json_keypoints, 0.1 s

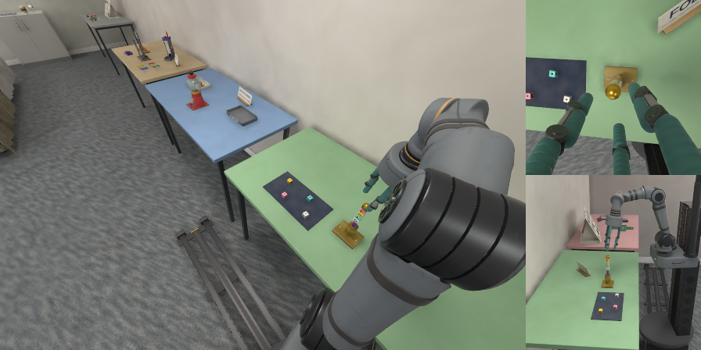R 472 201 255, 18 9 -98, 57 -82 3, 53. Base. Camera 0 221 731, 51 45 -74, 66 -75 0
{"arm": {"points": [451.3, 190.8, 373.1, 451.4, 231.1, 254.3, 493.3, 171.1, 256.6]}, "base": [0.0, 0.0, 0.000]}

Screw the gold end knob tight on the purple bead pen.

{"arm": {"points": [425.7, 177.7, 389.8, 435.3, 222.8, 273.1, 477.0, 162.7, 276.3]}}
